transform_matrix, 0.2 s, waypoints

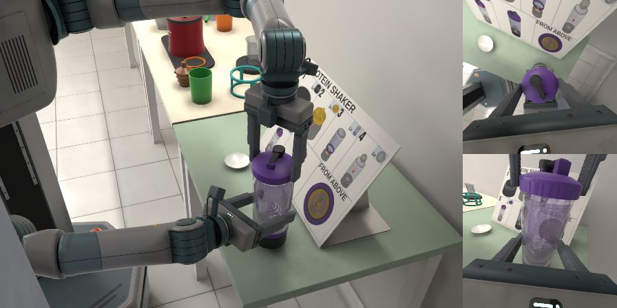R 692 288 98, 7 95 -30, 100 -7 0, 85. L 691 280 223, 0 0 -100, 100 5 0, 93. Base. Camera 1112 -312 820, -53 58 -62, 74 67 -1
right matrix: 0.023 0.997 0.070 0.692 0.298 -0.074 0.952 0.288 0.954 -0.001 -0.299 0.098; gripper: 0.085
left matrix: -0.046 0.999 0.003 0.691 0.999 0.046 0.002 0.280 0.002 0.003 -1.000 0.223; gripper: 0.093
base: 0.000 0.000 0.000

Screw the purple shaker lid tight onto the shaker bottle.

right matrix: 0.022 0.997 0.071 0.692 0.299 -0.074 0.951 0.288 0.954 0.001 -0.300 0.098; gripper: 0.073
left matrix: -0.043 0.999 0.002 0.691 0.999 0.043 0.002 0.281 0.001 0.002 -1.000 0.217; gripper: 0.081
